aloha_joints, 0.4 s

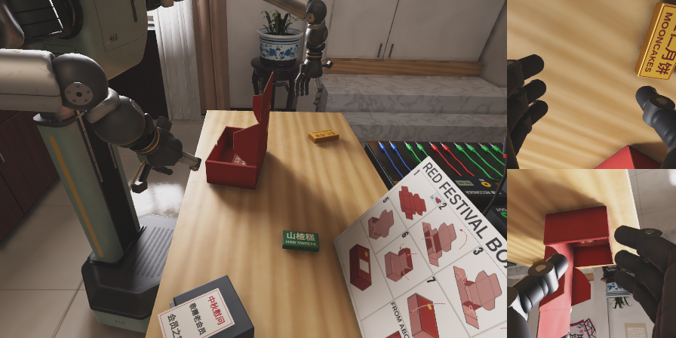R joints 99 93 -110 129 -53 21 -42, 369 -258 195, 10 63 -77, -99 13 -1, 42, tips 0 -31 145, 23 28 147, 0 29 146, -23 28 147. L joints 101 33 -127 60 -67 23 -118, 647 380 139, 1 -1 -100, 57 -82 1, 81, tips 0 50 145, 23 -49 147, 0 -49 147, -23 -49 146. Torso joints 733. Base. Camera 627 -781 586, -14 80 -58, 98 18 3
[1.769, 0.584, -2.218, 1.040, -1.172, 0.407, -2.055, 0.64, 0.000, 0.050, 0.145, 0.023, -0.049, 0.147, 0.000, -0.049, 0.147, -0.023, -0.049, 0.146, 1.733, 1.615, -1.915, 2.260, -0.925, 0.370, -0.738, 0.33, 0.000, -0.031, 0.145, 0.023, 0.028, 0.147, 0.000, 0.029, 0.146, -0.023, 0.028, 0.147, 0.733, 0.000, 0.000, 0.000]

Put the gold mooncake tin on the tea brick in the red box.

[1.786, 0.613, -2.213, 1.086, -1.174, 0.389, -2.053, 0.65, 0.000, 0.051, 0.145, 0.023, -0.049, 0.146, 0.000, -0.049, 0.146, -0.023, -0.048, 0.146, 1.738, 1.636, -1.908, 2.290, -0.934, 0.363, -0.729, 0.32, 0.000, -0.030, 0.145, 0.023, 0.028, 0.147, 0.000, 0.028, 0.146, -0.023, 0.028, 0.147, 0.733, 0.051, -0.030, -0.085]
